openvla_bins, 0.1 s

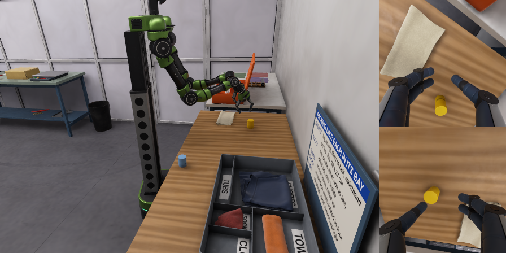R 413 -122 1843, 15 89 43, -99 10 12, 59, tips 0 -39 146, 12 38 147, -12 37 147. L 411 -209 2028, 13 86 49, 97 -21 12, 33, tips 0 25 145, 12 -24 146, -12 -24 146. Base. Camera 849, -5 -90 -42

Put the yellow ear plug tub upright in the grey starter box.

132 129 130 127 129 130 146 128 128 128 128 128 128 128 128 128 126 128 133 127 119 124 55 128 125 127 128 130 128 128 130 128 128 128 128
